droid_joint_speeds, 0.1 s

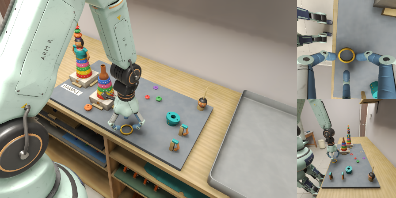R joints 6 25 133 3 15 13, 333 -35 55, 1 0 -100, 93 -37 0, 53, tips 0 -35 136, 30 17 136, -30 17 136. Torso joints 286. Base. Camera -107 -354 678, 66 35 -67, 52 -85 7

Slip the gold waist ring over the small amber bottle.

[0.00, 0.15, -0.02, 0.03, -0.13, -0.03, 0.62, 0.000, 0.000, 0.000, 0.000, 0.000, 0.000, 0.000, 0.000, 0.000, 0.000, 0.000, 0.000, 0.00]
